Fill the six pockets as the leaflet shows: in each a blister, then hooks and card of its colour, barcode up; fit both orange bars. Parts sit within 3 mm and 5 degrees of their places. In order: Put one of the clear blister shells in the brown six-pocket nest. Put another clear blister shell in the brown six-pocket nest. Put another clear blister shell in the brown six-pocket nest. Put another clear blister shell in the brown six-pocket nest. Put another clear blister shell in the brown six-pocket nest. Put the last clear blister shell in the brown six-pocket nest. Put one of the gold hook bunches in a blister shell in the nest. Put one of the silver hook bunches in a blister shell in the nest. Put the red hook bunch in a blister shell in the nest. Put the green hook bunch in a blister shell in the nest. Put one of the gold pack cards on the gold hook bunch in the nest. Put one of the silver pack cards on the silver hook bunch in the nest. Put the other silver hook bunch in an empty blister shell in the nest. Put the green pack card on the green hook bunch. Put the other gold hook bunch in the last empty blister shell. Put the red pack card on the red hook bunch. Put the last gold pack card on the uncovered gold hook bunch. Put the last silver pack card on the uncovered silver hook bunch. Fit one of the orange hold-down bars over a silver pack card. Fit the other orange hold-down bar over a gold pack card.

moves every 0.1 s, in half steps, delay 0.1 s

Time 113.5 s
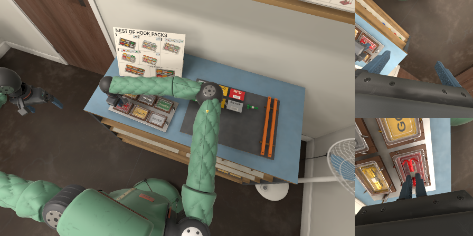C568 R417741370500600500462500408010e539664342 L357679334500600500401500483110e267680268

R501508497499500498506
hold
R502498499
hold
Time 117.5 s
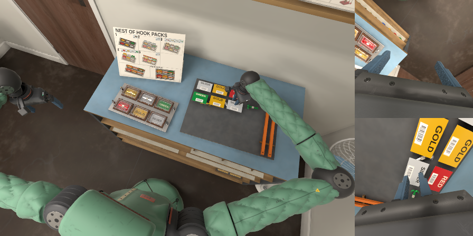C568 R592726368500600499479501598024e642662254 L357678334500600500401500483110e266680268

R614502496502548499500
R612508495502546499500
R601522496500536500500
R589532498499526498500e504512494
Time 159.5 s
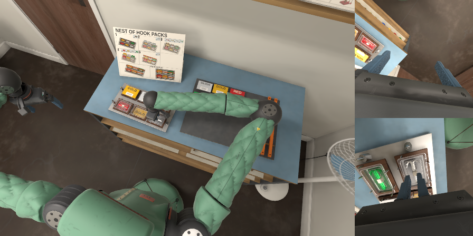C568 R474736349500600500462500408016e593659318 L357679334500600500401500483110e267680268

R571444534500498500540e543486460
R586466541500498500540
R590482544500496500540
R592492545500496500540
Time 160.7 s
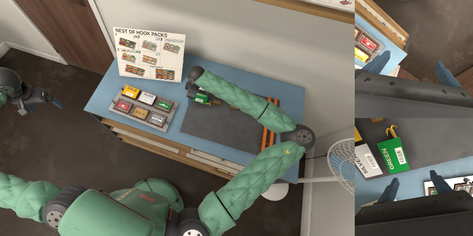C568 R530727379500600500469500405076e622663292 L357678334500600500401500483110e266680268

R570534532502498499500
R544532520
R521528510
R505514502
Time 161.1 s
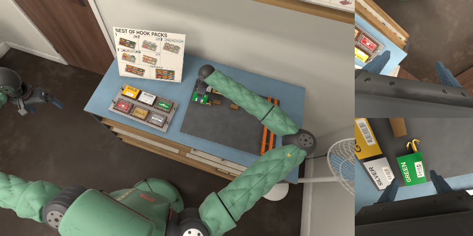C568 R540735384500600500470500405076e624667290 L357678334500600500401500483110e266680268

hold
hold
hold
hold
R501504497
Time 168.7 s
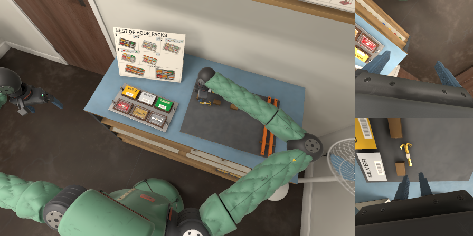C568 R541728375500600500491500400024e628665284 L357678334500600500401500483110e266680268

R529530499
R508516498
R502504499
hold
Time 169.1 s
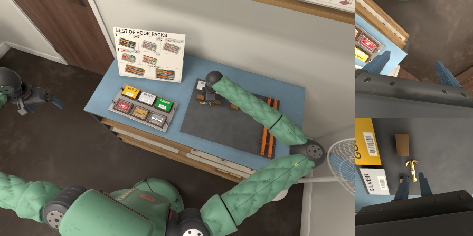C568 R549735375500600500495500400024e631669280 L357679334500600500401500483110e266680267

hold
R500510500500504500500
R498522501503510501500
R498532501503512501500
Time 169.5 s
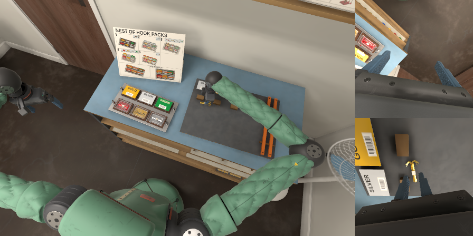C568 R549737376501600500493500400024e631669280 L357678334500600500401500483110e266680268

R500534500500510500500
R502530499500506500500
R502524499
R501516497
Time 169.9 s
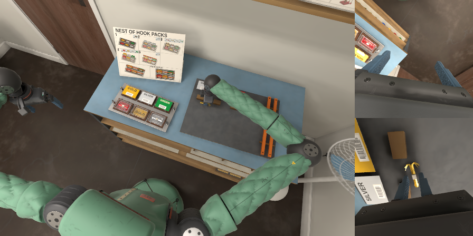C568 R549744376500600500486500401024e631673281 L357679334500600500401500483110e266680268

R501508497
R501502497
hold
R502498499500500500484
hold
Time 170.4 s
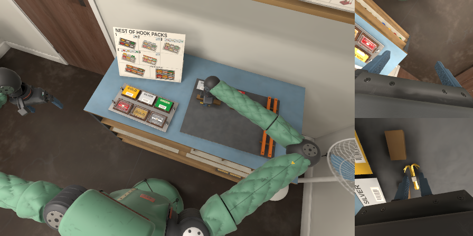C568 R549746376500600501486501401024e631674281 L357678334500600500401500483110e266680268

hold
R501498497
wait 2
R501484497e495492507
R499468498e496484504
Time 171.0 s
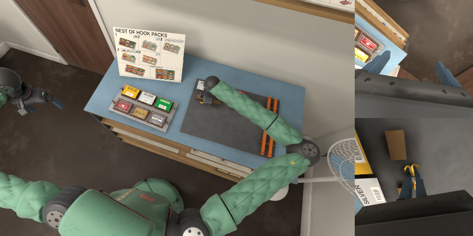C568 R549746376501600500486500401010e631674281 L357678334500600500401500483110e266680268

R492440497e494478505
R478422493e489472510
R450424490500504500500e480468523
R423438485500506500500e469470540
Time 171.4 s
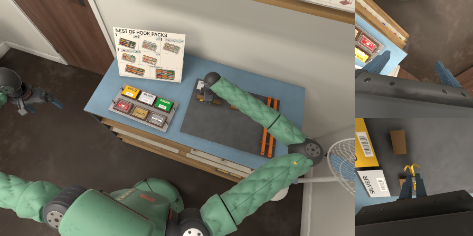C568 R546735376500600501486501401010e630669281 L357678334500600500401500483110e266680267

R404460484500508500500e458476555
R397480483498508501500e456480558
R396494481499508503500e452486560
R393496480501508502500e447488563
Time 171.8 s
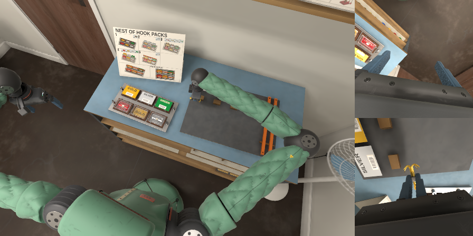C568 R524726372500600500480500402010e620661293 L357679334500600500401500483110e266680268

R396496481500508500500e443490565
R395496479500508500500e439488565
R393496480501508502500e436490564
R393498480501508502500e432492564
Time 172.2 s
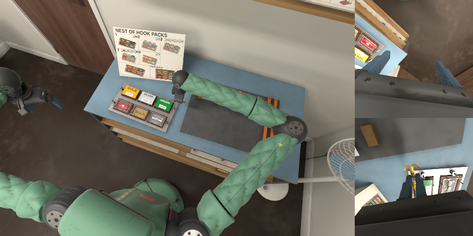C568 R505726369501600500475500403010e612659302 L357678334500600500401500483110e266680268

R399498482500508500500e429494563
R396498481500506500500e424494563
R396498481501506502500e420490559
R393498480499508503500e419494557
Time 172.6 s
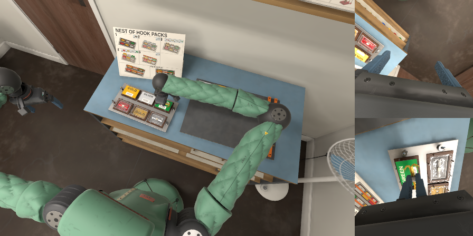C568 R479726364501600500469501405010e592655318 L357678334500600500401500483110e266680268

R396500481499508503500e414498555
R399506482500508500500e413500553
R405516481500506500500e414506551
R418524484501506502500e423512543
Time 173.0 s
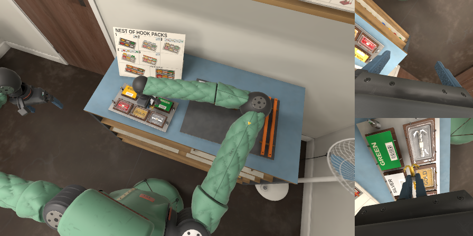C568 R459727361500600500464500407010e579653326 L357679334500600500401500483110e267680268

R447526489
R476524492
R494512496
hold
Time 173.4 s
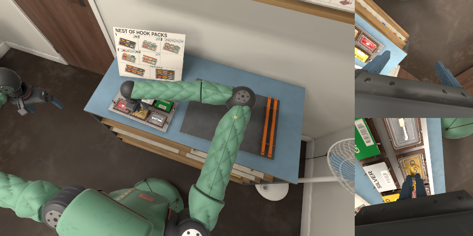C568 R446733358500600500461500408010e568656332 L357679334500600500401500483110e267680268

hold
hold
R501508497
R502522499
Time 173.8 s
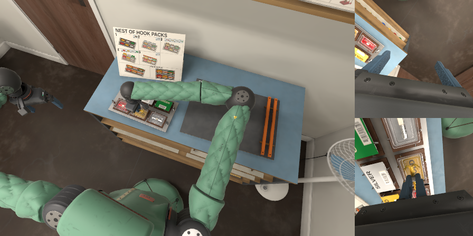C568 R446733358500600500462500408010e568656332 L357678334500600500401500483110e267680268

R502530499
R502534499
R503532496
R503524496
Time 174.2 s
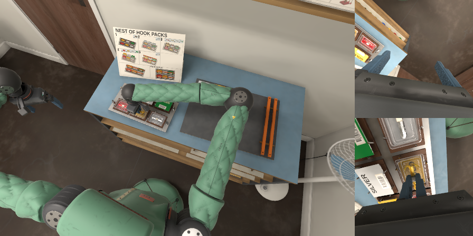C568 R446740359500600500462500408010e567660333 L357679334500600500401500483110e267680268

R501514497
R499506498500500500506
R501502497
hold
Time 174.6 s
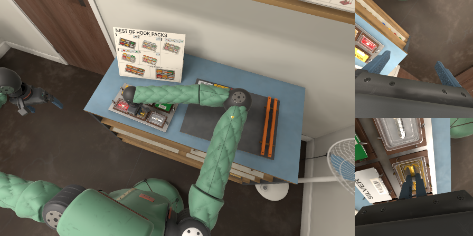C568 R446744358500600500461500408010e567662334 L357678334500600500401500483110e267680268

hold
hold
hold
R502482499e489490501
R504464498
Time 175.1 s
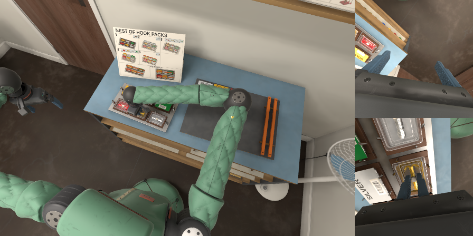C568 R446744358500600500461500408016e567662334 L357679334500600500401500483110e267680268

R516438501
R533422503
R564430510500498500500e545472470
R590448515500498500540
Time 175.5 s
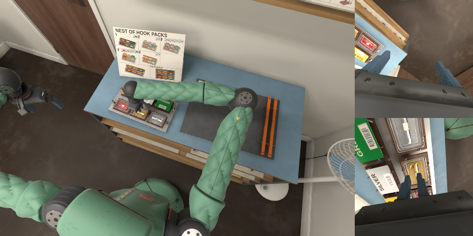C568 R453729360500600500462500407016e574654328 L357679334500600500401500483110e267680268

R606472518500498500540
R608488519499498498540
R608496519499498498535e571510455
R611496520
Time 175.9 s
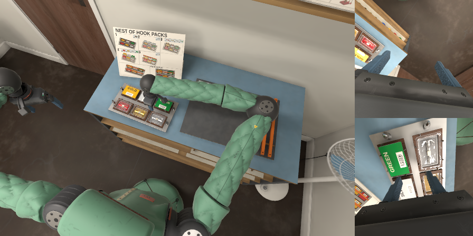C568 R473726364500600500463500407070e588655321 L357678334500600500401500483110e267680268

R610496518
R608498519500498500500e563518452
R611498520e561514449
R610496518502498499500e555516450
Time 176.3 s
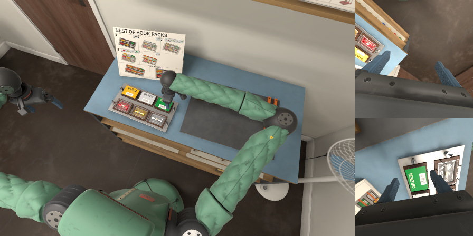C568 R499726369500600500465500406076e608658306 L357678334500600500401500483110e266680268

R611498520e552520451
R608498519499498498500e546518454
R608496519499498498500e544514453
R611498520502498499500e543518451
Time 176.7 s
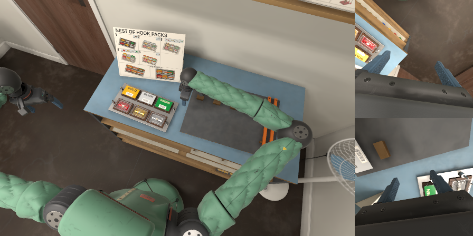C568 R520726373500600500466500406076e617660297 L357678334500600500401500483110e266680268

R610498518502498499500e536520457
R610498518e533516459
R610496518500498500500e527514464
R611498520e527518464
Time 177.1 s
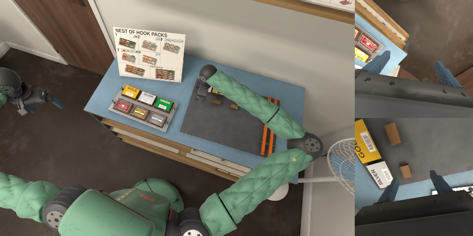C568 R544726378500600500467500406076e627663285 L357678334500600500401500483110e266680268

R608498519500498500500e522516469
R611498520e518512473
R610498518501498497500e515512477
R607498517e515514477
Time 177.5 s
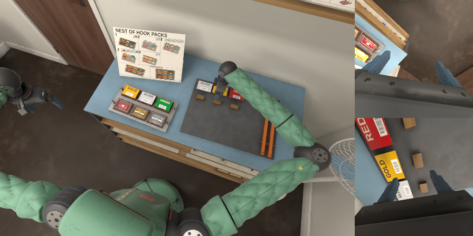C568 R570726384500600500469500405076e634667275 L357678334500600500401500483110e266680268

R610502518502498499500e512514483
R610510518e509512487
R601522518500498500500
R589532516
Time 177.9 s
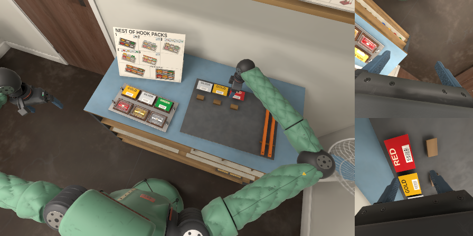C568 R590728388500600500470500405076e636668270 L357678334500600500401500483110e266680267

R556536509
R526530503
R506516499
R501504497
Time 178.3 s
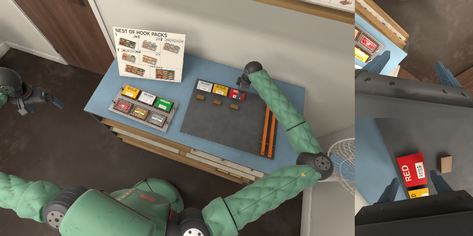C568 R600735390500600500470500405076e638672269 L357678334500600500401500483110e266680267

hold
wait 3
R500498500
hold
hold
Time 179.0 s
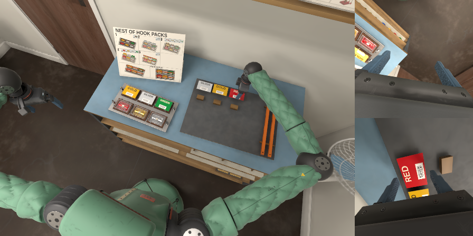C568 R600735390501600500470500405076e638673269 L357678334500600500401500483110e266680268

hold
R501504497
R501512497
R501520497
R502522499
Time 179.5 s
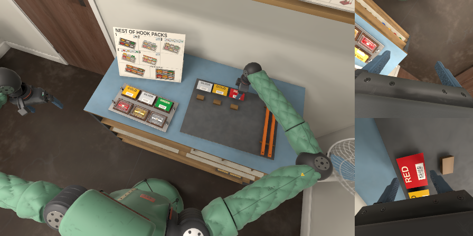C568 R600737390501600500470500405076e638673269 L357678334500600500401500483110e266680268

R502520499
R501516497e495502512
R501510497
R499502498
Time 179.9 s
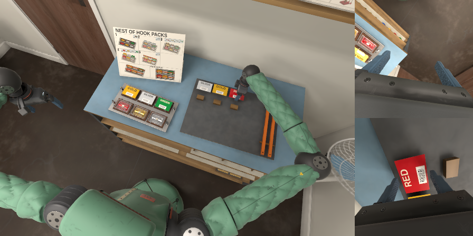C568 R600742390501600500470500405076e638675269 L357678334500600500401500483110e266680268

hold
R501500497500500500486
hold
hold
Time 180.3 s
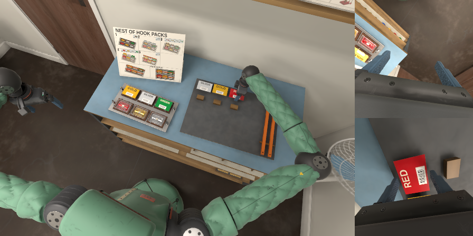C568 R600742390501600500470500405076e638675269 L357678334500600500401500483110e266680268

hold
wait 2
R499482498
R497464499
R483440497
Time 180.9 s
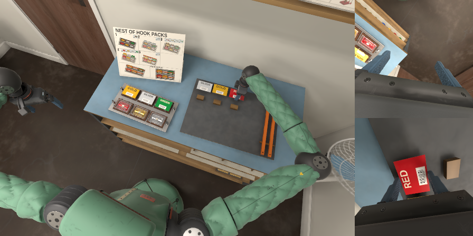C568 R600741390501600500470500405065e638674269 L357678334500600500401500483110e266680268

R463426494
R433434491500502500500e486472521
R407456489e481474530
R393476487500502500500e479484538
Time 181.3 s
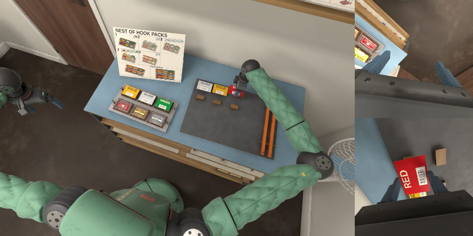C568 R589728389501600500469501405065e636668272 L357678334500600500401500483110e266680267

R390490486e478492540
R390496486e473492548
R390498486499502503500e471490548
R393498487e469492549
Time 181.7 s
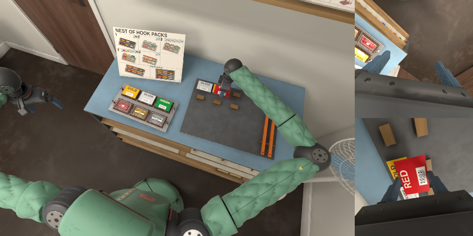C568 R569726386501600500469501405065e632666277 L357679334500600500401500483110e266680267

R390496486501502502500e465492554
R393498487e463492555
R393498487e459492557
R390498486500502500500e455494561
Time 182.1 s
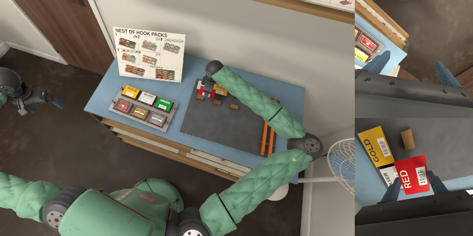C568 R542726384500600500467501406065e624663289 L357678334500600500401500483110e266680268

R393498487e452492560
R393496487e447492563
R392498485e444492562
R390498486499502503500e441490561
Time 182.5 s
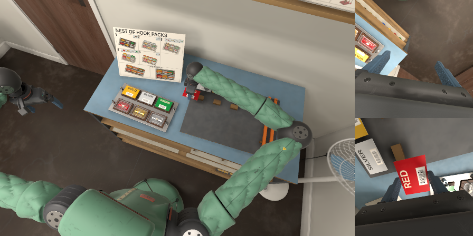C568 R522726381501600500466501406065e616661298 L357679334500600500401500483110e266680268

R392496485
R392496485501502502500
R390498486e428492561
R390498486500502500500
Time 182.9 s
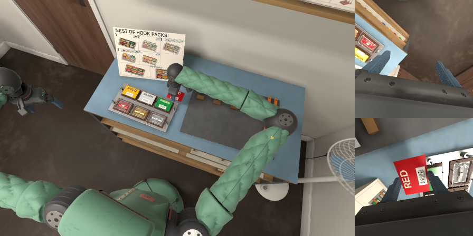C568 R498726378500600500465500406065e604658310 L357679334500600500401500483110e266680268

R390496486
R393498487e419498557
R394498486501502502500e417498553
R390496486e410496552
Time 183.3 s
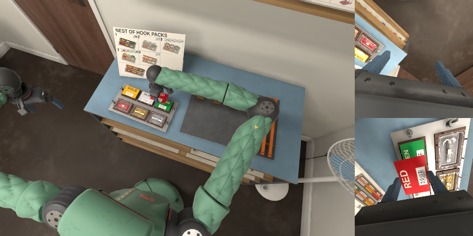C568 R474726376501600500464500407065e587656321 L357679334500600500401500483110e266680268

R392498485e406498550
R393496487e405500546
R393498487501502502500e403502543
R393502487
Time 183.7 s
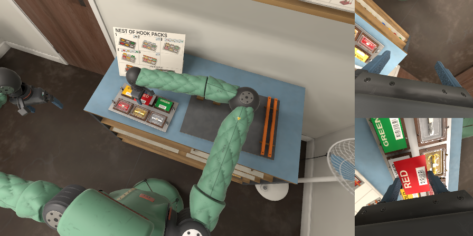C568 R450726373501600500463500407065e568654331 L357679334500600500401500483110e267680268

R393506487
R399518486500502500500e401516535
R413526488e409516528
R444528492
